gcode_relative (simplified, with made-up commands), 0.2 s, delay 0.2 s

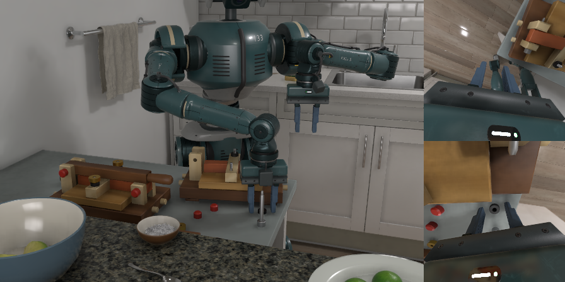R 543 -83 15, 0 0 -100, 22 98 0, 44. L 399 100 168, 0 0 -100, -37 -93 0, 35. Base. Camera 1537 -494 543, -91 26 -31, 27 96 -1

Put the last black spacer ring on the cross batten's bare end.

T1 G91 G1 X0.0 Y0.1 Z-0.4 A0.0 B0.0 C0.0 S2.1
